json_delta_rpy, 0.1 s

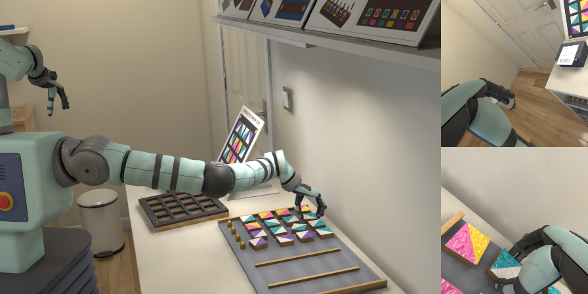R 418 -730 30, 0 0 -100, 28 -96 0, 35, tips 13 16 104, 18 64 105, 4 64 105. L 402 54 379, -1 0 -100, -100 0 1, 81, tips 13 10 103, 18 -89 104, 3 -90 105. Base. Camera -1067 -868 717, 92 25 -29, 24 -97 -8

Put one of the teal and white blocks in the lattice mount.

{"right": {"position": {"x": -0.5, "y": 0.8, "z": 6.9}, "grip": 0.26}}
